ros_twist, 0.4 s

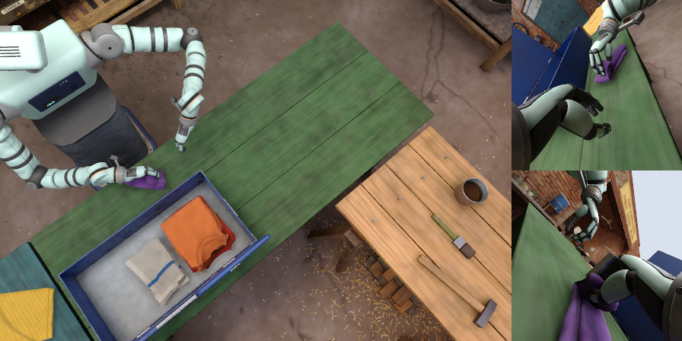R 514 93 30, 39 52 -76, 46 61 65, 5, tips 13 27 105, 17 45 106, 3 45 107. L 493 250 72, 0 0 -100, -51 86 0, 24, tips 13 -21 104, 18 -58 106, 3 -58 105. Base. Camera 1084 81 1470, -23 21 -95, 63 77 2

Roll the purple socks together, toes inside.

right_twist: {linear: {x: -0.011, y: -0.015, z: -0.003}, angular: {x: -0.55, y: 0.43, z: 0.00}}
right_gripper: {position: 0.050}
right_thumb: {thumb_x: -0.002, thumb_y: -0.049, thumb_z: 0.003}
right_index: {index_x: -0.002, index_y: 0.045, index_z: -0.004}
right_middle: {middle_x: 0.000, middle_y: 0.040, middle_z: -0.002}
left_twist: {linear: {x: 0.000, y: 0.000, z: 0.000}, angular: {x: 0.00, y: 0.00, z: 0.00}}
left_gripper: {position: 0.024}
left_thumb: {thumb_x: 0.000, thumb_y: 0.000, thumb_z: 0.000}
left_index: {index_x: 0.000, index_y: 0.000, index_z: 0.000}
left_middle: {middle_x: 0.000, middle_y: 0.000, middle_z: 0.000}
cmd_vel: {linear: {x: 0.000, y: 0.000}, angular: {z: 0.000}}
